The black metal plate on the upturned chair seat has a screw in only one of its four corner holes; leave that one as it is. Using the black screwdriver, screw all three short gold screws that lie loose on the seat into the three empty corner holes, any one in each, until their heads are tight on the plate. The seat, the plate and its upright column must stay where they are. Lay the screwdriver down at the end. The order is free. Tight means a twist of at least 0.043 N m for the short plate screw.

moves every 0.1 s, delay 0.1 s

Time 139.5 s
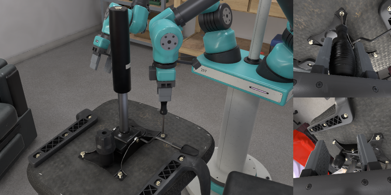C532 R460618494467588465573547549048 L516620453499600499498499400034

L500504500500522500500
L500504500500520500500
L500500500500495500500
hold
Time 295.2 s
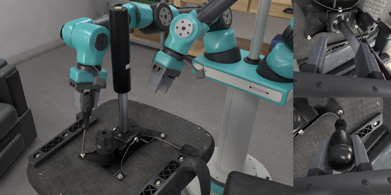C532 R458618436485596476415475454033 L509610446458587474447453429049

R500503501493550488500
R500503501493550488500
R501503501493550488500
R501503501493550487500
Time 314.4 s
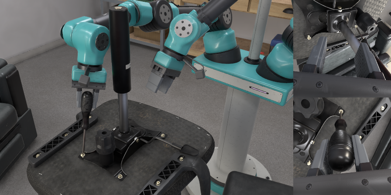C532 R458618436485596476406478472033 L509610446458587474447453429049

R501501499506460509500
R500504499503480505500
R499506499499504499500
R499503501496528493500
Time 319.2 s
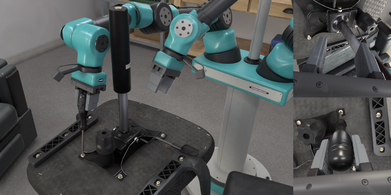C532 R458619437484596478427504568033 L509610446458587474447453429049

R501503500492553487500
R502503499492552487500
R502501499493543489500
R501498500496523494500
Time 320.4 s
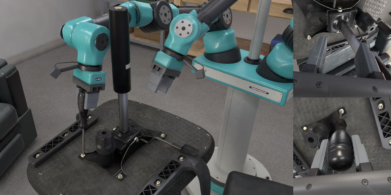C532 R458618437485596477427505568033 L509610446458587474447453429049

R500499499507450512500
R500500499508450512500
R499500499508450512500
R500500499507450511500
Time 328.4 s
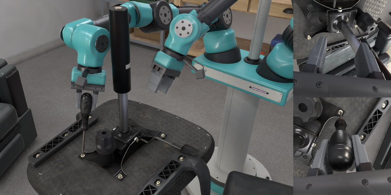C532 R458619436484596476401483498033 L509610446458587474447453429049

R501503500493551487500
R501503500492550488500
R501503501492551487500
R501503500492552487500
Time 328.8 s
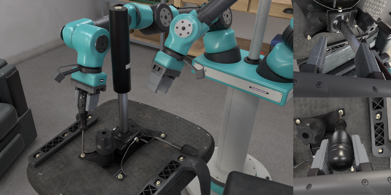C532 R458619437484596478425503566033 L509610446458587474447453429049

R502503499492553487500
R502503499492553487500
R502502500492546488500
R501499500495526493500
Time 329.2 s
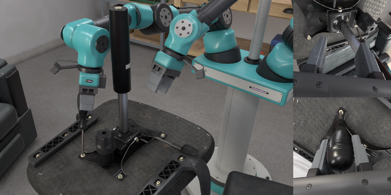C532 R458620437485596479494521598033 L509610446458587474447453429049

R501496500499502499500
R501496500503476505500
R500497500506457510500
R498500500507449512500
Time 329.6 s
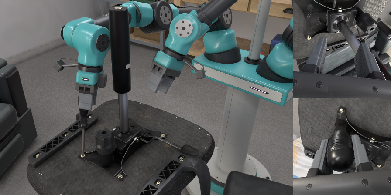C532 R459619437486596478501522597033 L509610446458587474447453429049

R499499500507449512500
R499499500508449512500
R499499499508450512500
R499500499507450512500
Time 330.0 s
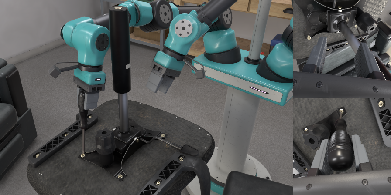C532 R458618437485596477430506571033 L509610446458587474447453429049

R500499499507450512500
R500499499507451512500
R500500499507451512500
R500500499507451511500
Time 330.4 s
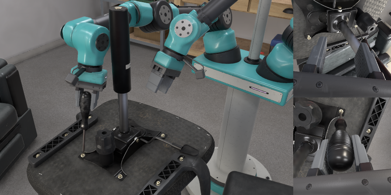C532 R458619436485596477401485504033 L509610446458587474447453429049

R501500499508450511500
R501500499507450512500
R500501500505464509500
R499504499503483504500
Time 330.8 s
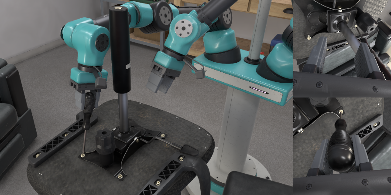C532 R458619436485596476428473436033 L509610446458587474447453429049

R499505498
hold
hold
R500503501497521495500
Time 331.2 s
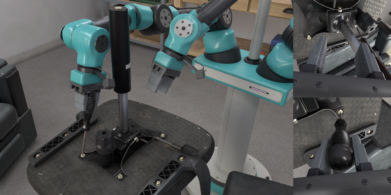C532 R458619436485596476440472425033 L509610446458587474447453429049

R500503501494542490500
R499503501493549488500
R500503501493550488500
R500503501492551488500
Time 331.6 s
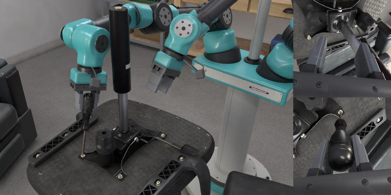C532 R458619436485596476410477463033 L509610446458587474447453429049

R500503501492550488500
R500503501492551487500
R501503500493551487500
R501503500493551487500
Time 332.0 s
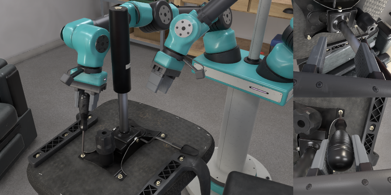C532 R458619436484596477407494537033 L509610446458587474447453429049

R502503500492551487500
R502503500492553487500
R502503500492553487500
R501502499492553487500
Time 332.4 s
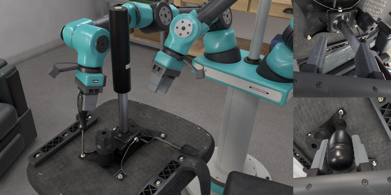C532 R458620437484596478459514590033 L509610446458587474447453429049

R501501500493543489500
R502498500496522494500
R501496501499497500500
R500496500504471506500
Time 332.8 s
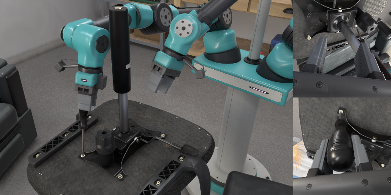C532 R458620437485597479517524596033 L509610446458587474447453429049

R499498500507455511500
R499501500508449512500
R499499500507449512500
R499500499507449512500
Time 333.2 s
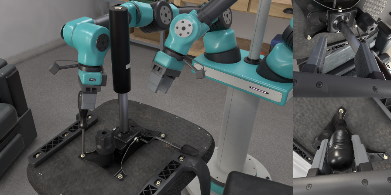C532 R458619437485596478459514590033 L509610446458587474447453429049

R500498499507450512500
R500500499507450512500
R500499499507451512500
R499499499508450512500
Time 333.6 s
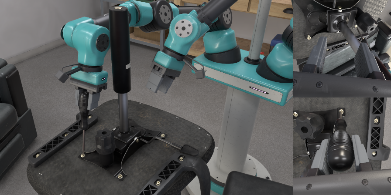C532 R458619437485596477408494538033 L509610446458587474447453429049

R500499499507451511500
R501500499507450511500
R500499500507451512500
R500501499507453511500
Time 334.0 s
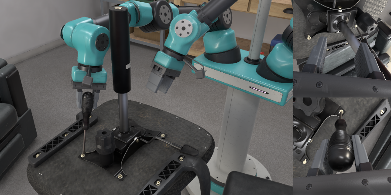C532 R458618436485596476410477464033 L509610446458587474447453429049

R500502499505467508500
R500506499
R499503500498514496500
R499502500495536491500
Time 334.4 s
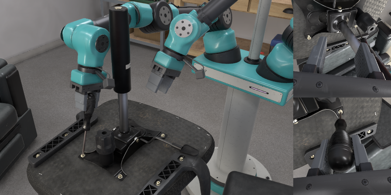C532 R458619436485596476439472426033 L509610446458587474447453429049

R500502500493547489500
R500503501493551488500
R500503501492551487500
R500503501492550488500
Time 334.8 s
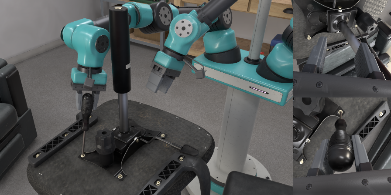C532 R458619436484596476405479479033 L509610446458587474447453429049

R500503501493551487500
R501503500493550487500
R501503500492550488500
R501503500492551488500
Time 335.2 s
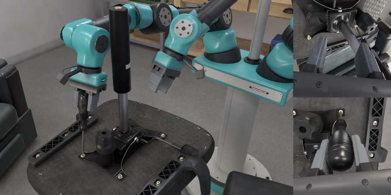C532 R458620436484596477414498551033 L509610446458587474447453429049

R501503500492552487500
R501503499492553487500
R502503499492552487500
R502502499492546489500
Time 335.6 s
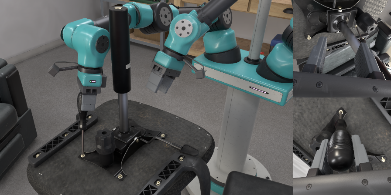C532 R458620437484596478474517595033 L509610446458587474447453429049

R501498500495527493500
R501496501499503498500
R500496501503476505500
R499498500506456510500
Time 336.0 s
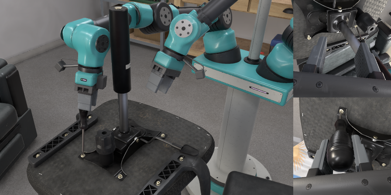C532 R458619437486597478514524596033 L509610446458587474447453429049

R499500499507450512500
R499500499508448513500
R499499500508448512500
R500499499507450512500
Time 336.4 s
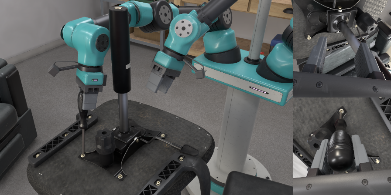C532 R458619437485596478445511583033 L509610446458587474447453429049

R500499499507451512500
R500499499507450512500
R500500499507451511500
R500499499507450511500
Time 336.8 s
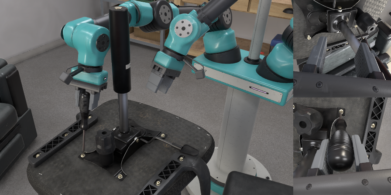C532 R458619436484596477403490524033 L509610446458587474447453429049

R500500499507451511500
R500500500507450512500
R500500500507450512500
R500501499506463509500
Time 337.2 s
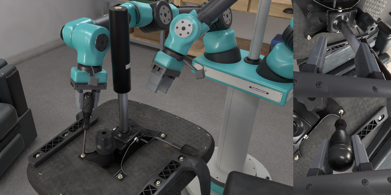C532 R458619436485596476416475451033 L509610446458587474447453429049

R500505498503484504500
R500505498
hold
hold
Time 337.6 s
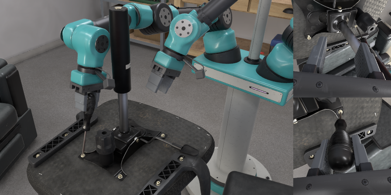C532 R458619436485596476440472425033 L509610446458587474447453429049

R499502501497521495500
R499503501494542490500
R499503501493549488500
R500503501493550488500
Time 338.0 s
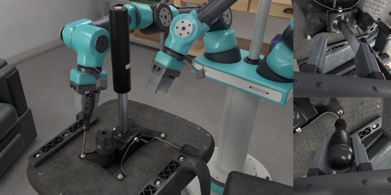C532 R458619436485596476419474448033 L509610446458587474447453429049

R500503501492551488500
R500503501492551488500
R500503501493550487500
R501503500493550487500
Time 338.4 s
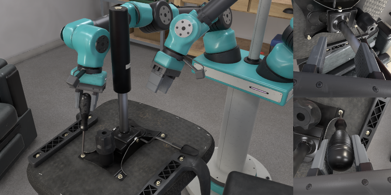C532 R458620436484596476403489520033 L509610446458587474447453429049

R501503500492551488500
R502503500492551487500
R501503500492552487500
R502503500492553487500
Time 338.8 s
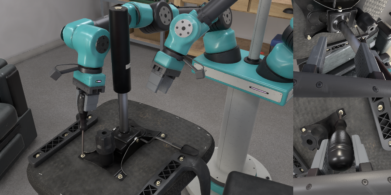C532 R458620437484596478441509580033 L509610446458587474447453429049

R502503499492552487500
R501501499493542489500
R502498500496523494500
R501496501499498500500
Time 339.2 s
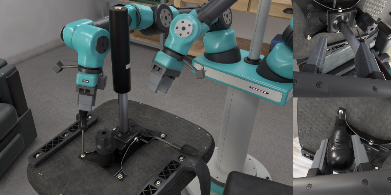C532 R458620437485597479511523597033 L509610446458587474447453429049

R500496501504471506500
R499498500507454510500
R499500499507449512500
R499499500507449512500
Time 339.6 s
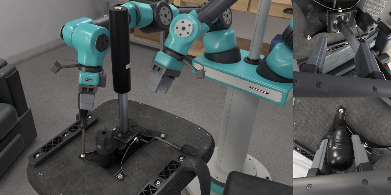C532 R458619437486597478477518596033 L509610446458587474447453429049

R499499500507449512500
R499500499507450512500
R499499499507451512500
R500500499507450512500
